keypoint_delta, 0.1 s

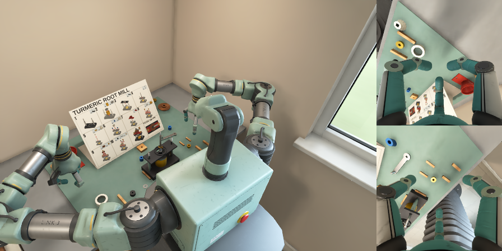R 91 825 935, 0 100 0, 79 0 -61, 102, tips 0 -59 147, 51 30 147, -51 30 146. L -390 824 571, 0 100 0, -92 0 -39, 34, tips 0 25 132, 21 -12 132, -22 -12 132. Base. Camera 986, 4 67 75, 100 -6 0

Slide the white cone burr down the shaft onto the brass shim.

R500500499504500498497500504t500500500i500500500m500500500 L500500500496500498504500501t500500500i500500500m500500500 B509486542
